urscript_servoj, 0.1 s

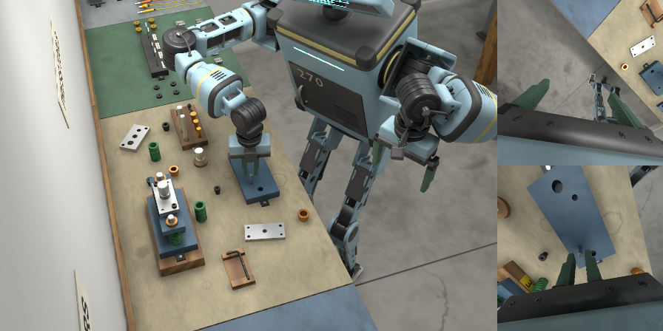R joints 114 16 -99 104 -88 82 43, 418 -16 961, 0 -1 -100, -71 71 -1, 19. L joints 145 72 -93 109 112 -115 42, 376 398 1204, 0 0 -100, 0 -100 0, 110. Torso joints 458. Base. Camera 1163 718 2060, -49 -49 -72, -68 74 -4
servoj([1.9940, 0.2821, -1.7301, 1.8145, -1.5412, 1.4270, 0.7425]) # right
rq_move(212) # right
servoj([2.5394, 1.2548, -1.6160, 1.9003, 1.9547, -2.0119, 0.7293]) # left
rq_move(0) # left
set_torso([0.458])
set_base([0.000, 0.000, 0.0000])

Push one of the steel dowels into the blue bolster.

rq_move(255) # right
